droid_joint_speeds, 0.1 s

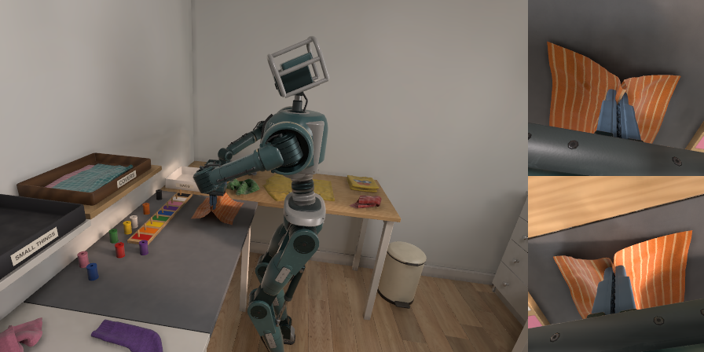R joints 60 61 -91 110 65 -69 -35, 385 -274 70, 3 1 -100, -100 2 -3, 2. L joints 63 1 -94 80 63 -82 -9, 387 -78 70, 2 0 -100, 100 -3 2, 2. Torso joints 456. Base. Camera 28 1192 732, 9 -93 -35, -99 -12 6

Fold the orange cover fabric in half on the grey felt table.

[0.12, 0.21, 0.14, 0.35, -0.06, -0.05, 0.13, 1.00, 0.17, 0.13, 0.09, 0.36, -0.08, -0.15, 0.22, 0.99, 0.000, 0.000, 0.000, 0.00]
